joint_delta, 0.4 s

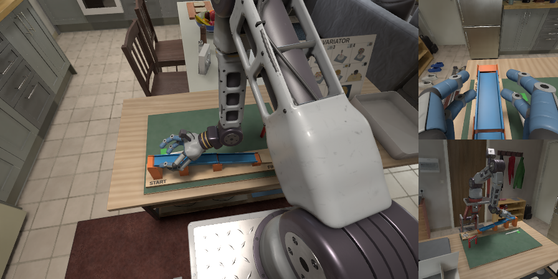R joints -10 58 132 -75 -65 79, 520 286 152, 0 89 -46, 100 0 0, 61, tips 18 -39 147, 18 39 147, -18 30 145, -18 -29 145. Torso joints 575. Base. Head -8 55. Camera 170 180 736, 57 -8 -82, -14 -99 0

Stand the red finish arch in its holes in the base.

R563458539489525481502t500500500i500501500m500510502r500489502 B500500500
